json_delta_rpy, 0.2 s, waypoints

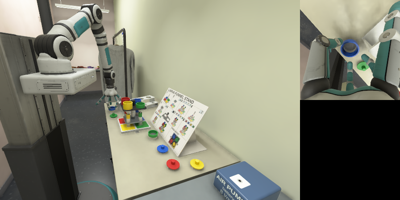R 201 418 53, 0 0 -100, 37 -93 0, 70, tips 0 -43 147, 111 -36 131, 26 35 147, -25 35 147, -112 -37 129. Base. Camera 442 -684 473, 7 94 -32, 100 -7 2

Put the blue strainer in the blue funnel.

{"arm": {"position": {"x": -0.2, "y": 0.8, "z": -8.4}, "grip": 0.43, "thumb": {"thumb_x": 0.0, "thumb_y": 0.3, "thumb_z": 0.0}, "index": {"index_x": 2.2, "index_y": -0.6, "index_z": -2.2}, "middle": {"middle_x": -0.4, "middle_y": -0.7, "middle_z": -0.1}, "ring": {"ring_x": 0.6, "ring_y": -0.6, "ring_z": -0.1}, "little": {"little_x": 0.0, "little_y": -0.1, "little_z": 0.1}}, "base": {"forward": 0.0, "left": -0.1, "turn_left": 0.0}}
